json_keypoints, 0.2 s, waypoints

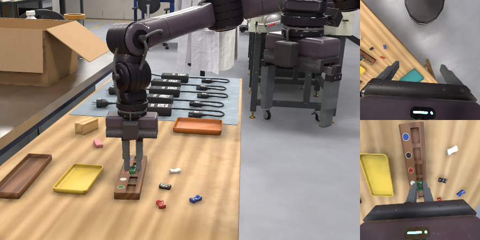R 584 -384 54, 0 0 -100, -79 62 0, 15. L 497 -19 263, 0 0 -100, 0 100 0, 110. Camera 1082 432 475, -58 -75 -31, -80 61 2
{"right": {"points": [584.0, -383.6, 174.2, 597.8, -394.5, 54.2, 570.2, -372.9, 54.2]}, "left": {"points": [497.2, -19.2, 383.1, 497.0, 46.0, 263.2, 497.0, -84.0, 263.0]}}

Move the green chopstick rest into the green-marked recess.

{"right": {"points": [602.9, -359.2, 169.8, 615.7, -369.3, 49.9, 590.7, -349.7, 49.7]}, "left": {"points": [497.0, -19.3, 383.2, 496.9, 45.8, 263.3, 496.9, -84.2, 263.1]}}
